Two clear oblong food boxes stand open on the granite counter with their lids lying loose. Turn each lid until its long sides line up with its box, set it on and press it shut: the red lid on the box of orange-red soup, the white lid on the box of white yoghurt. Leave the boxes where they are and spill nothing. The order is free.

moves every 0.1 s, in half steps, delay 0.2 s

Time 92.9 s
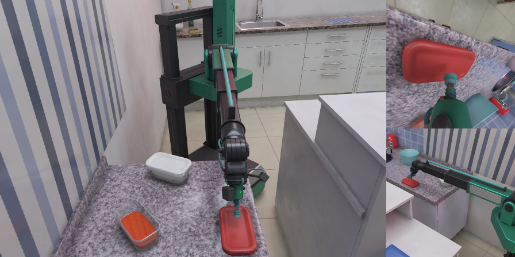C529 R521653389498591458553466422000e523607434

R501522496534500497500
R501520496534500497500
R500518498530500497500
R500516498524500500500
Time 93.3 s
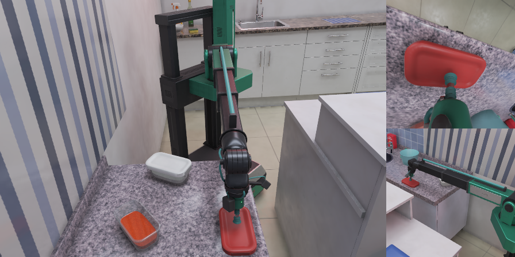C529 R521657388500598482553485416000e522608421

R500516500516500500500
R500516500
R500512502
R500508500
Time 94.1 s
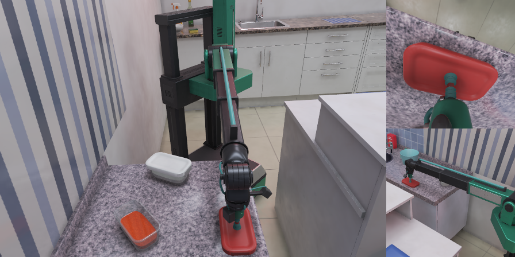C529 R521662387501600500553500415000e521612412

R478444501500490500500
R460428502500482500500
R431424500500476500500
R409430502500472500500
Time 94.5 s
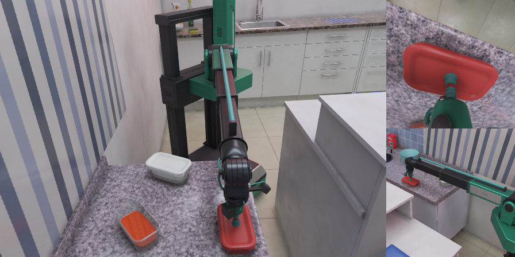C529 R519657387501600500555500417000e520607412

R393442502500472500500
R385454501500472500500
R385468501500472500500
R383476502500470500500
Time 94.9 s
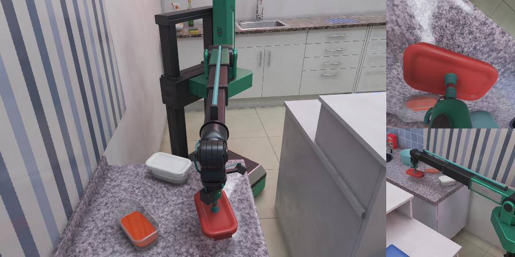C529 R502642388501600500570500429000e504594412

R381486502500470500500
R379494502500472500500
R379502502500472500500
R381510502500472500500
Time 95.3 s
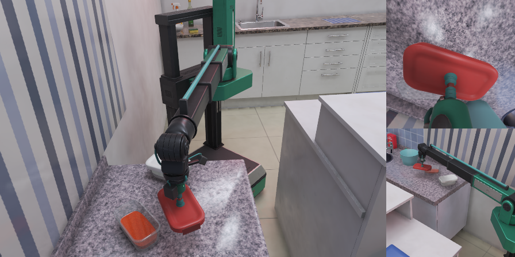C529 R477637388501600500583499445000e482589412

R399518501500476502500
R423526502500482502500
R454526501500488502500
R474524500500492500500
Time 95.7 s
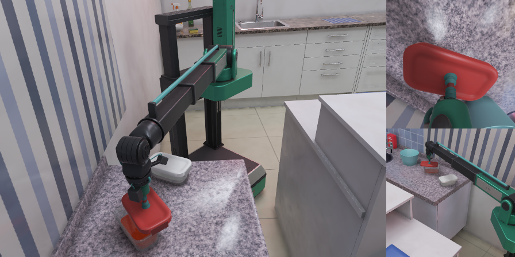C529 R454639389501600501592499462000e461591412

R490516500
R498508500
hold
hold
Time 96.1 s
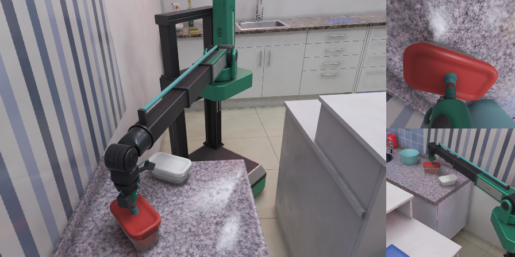C529 R447643389501600501595499468000e455595412

hold
R500502502498500500500
R501506504498500502500
R501510504
R500512500
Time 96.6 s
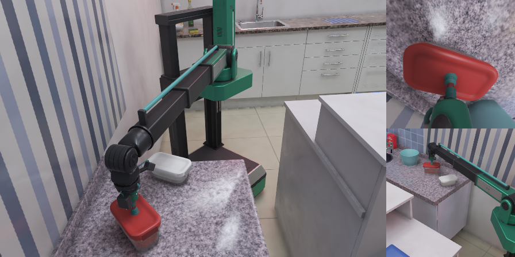C529 R447644389501600500595499468000e455596412

R500512500
R500512500
R500512500
R500512500
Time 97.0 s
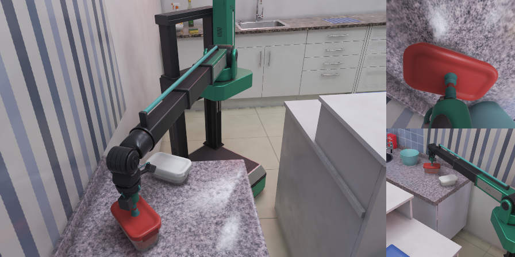C529 R447646389500600500595500468000e455598413

R500512500
R500512500
R500510500
R500512500
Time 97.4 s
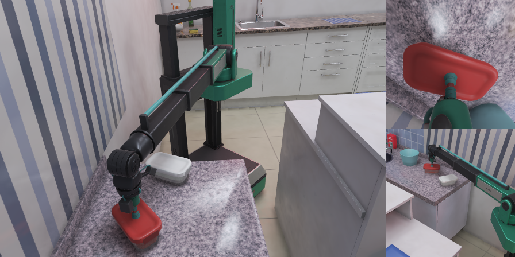C529 R447649389500600500595500468000e455600413

R500516500
R500522500
R500526500
R500530500
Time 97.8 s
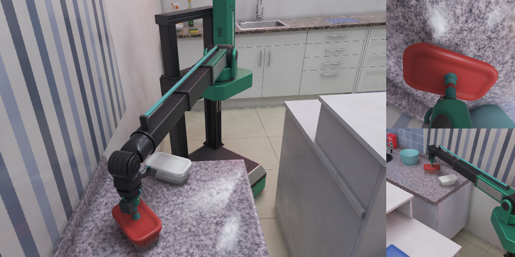C529 R447649389500600500595500468000e455601413

R500530500
R500530500
R500530500
R500532500
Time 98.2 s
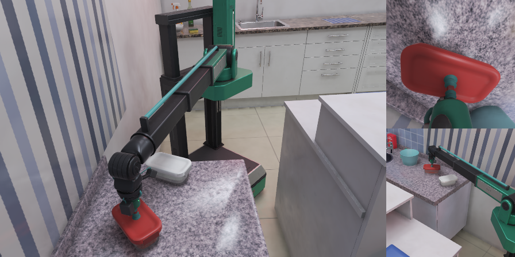C529 R447651389500600500595500468000e455602413

R500534500
R500536500
R500538500
R500542500
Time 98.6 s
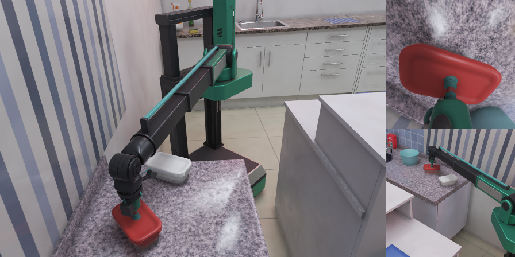C529 R447652389500600500595500468000e455603412

R500544500
R500506498
hold
hold
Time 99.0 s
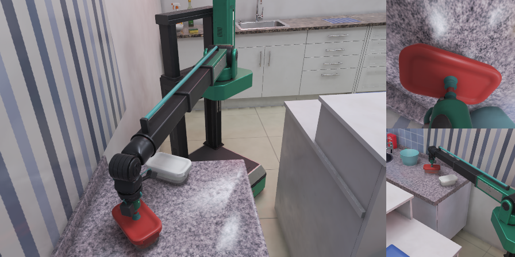C529 R447652389500600499595500468000e455604412

hold
hold
hold
R500504502
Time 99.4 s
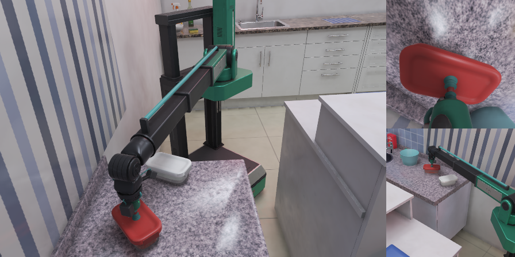C529 R447652389500600500595500468000e455603412

R500500502
R500498502
hold
hold
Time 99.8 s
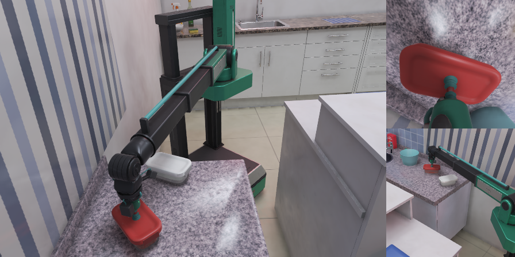C529 R447652389500600500595500468000e455603413

R500500500500500500530
hold
hold
R500500500
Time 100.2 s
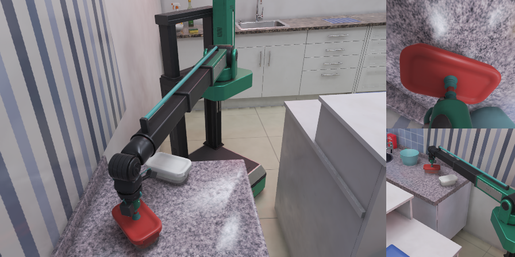C529 R447651389500600500595500468000e455602413

hold
hold
R500502500
R500498500
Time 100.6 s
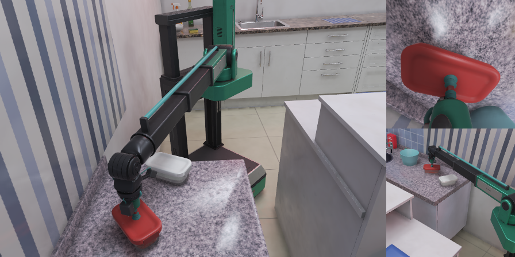C529 R447651389500600500595500468040e455602413

R500492500
R502476502494500501500
R503454506486500504500
R506426515469500511500
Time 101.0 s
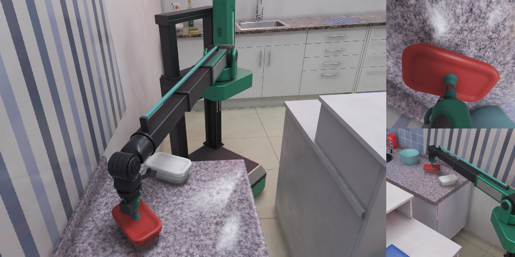C529 R447650389500600500595500468040e455601413

R508410525456500517500
R514404540448500518500
R517408548446500518500
R518420552452500515500
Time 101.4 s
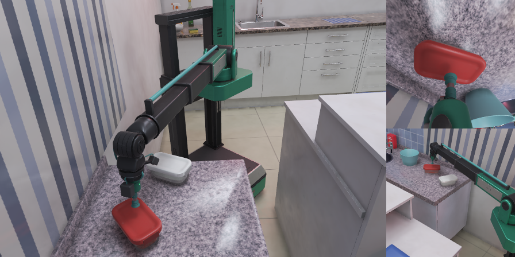C529 R448637392493598481595500468040e459590425

R518436550460500514500
R514456538471500510500
R510472527481500507500
R504488514
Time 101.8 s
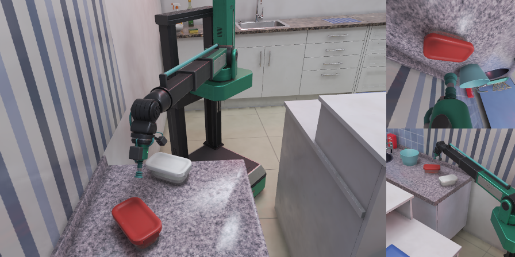C529 R451621401484586452595500468040e468581450

hold
R500500500
hold
hold
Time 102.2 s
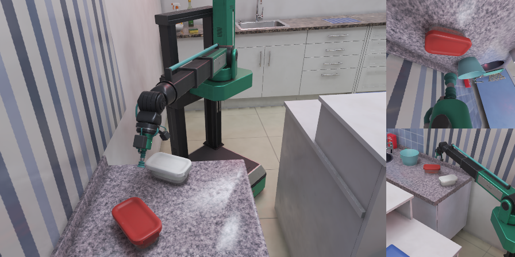C529 R453616406480580443595500468040e471580457

hold
hold
hold
hold
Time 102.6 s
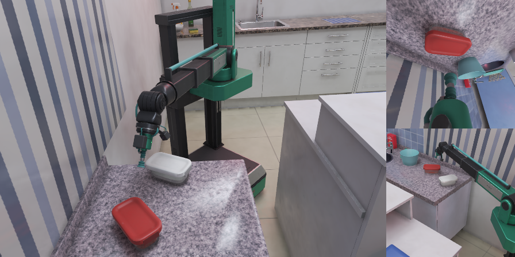C529 R453616406480580443595500468040e471580457

hold
hold
hold
hold
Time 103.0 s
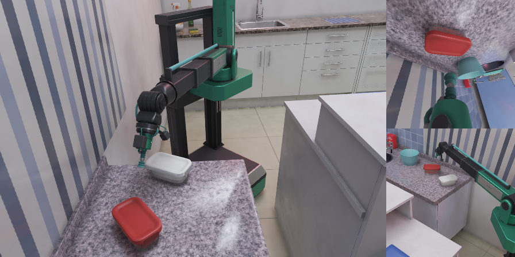C529 R453616406480580443595500468040e471580457

done
